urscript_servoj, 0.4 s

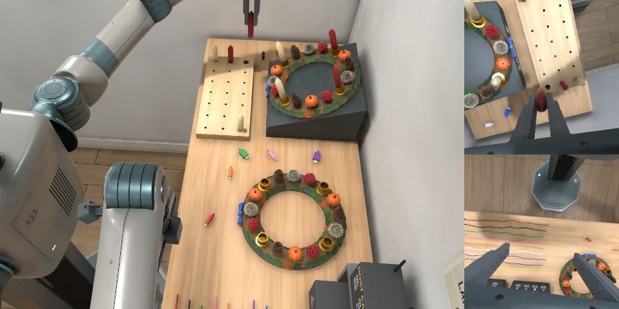R joints 114 30 -73 119 -56 104 -83, 412 -101 378, 0 0 -100, 0 100 0, 128. L joints 91 78 -65 60 -103 112 -114, 474 798 247, 1 0 -100, -100 5 -1, 19. Torso joints 738. Base. Camera 578 -341 1091, -9 57 -82, 99 14 -1
servoj([1.9940, 0.5253, -1.2678, 2.0808, -0.9836, 1.8090, -1.4571]) # right
rq_move(0) # right
servoj([1.5889, 1.3667, -1.1390, 1.0497, -1.8043, 1.9491, -1.9875]) # left
rq_move(217) # left
set_torso([0.738])
set_base([0.000, 0.000, 0.0000])

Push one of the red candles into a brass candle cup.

servoj([1.9981, 0.5242, -1.2655, 2.0762, -0.9796, 1.8117, -1.4580]) # right
servoj([1.7187, 1.2974, -1.2454, 1.2605, -1.6801, 2.0203, -1.7504]) # left
rq_move(254) # left
set_torso([0.735])
set_base([0.000, 0.000, 0.0003])
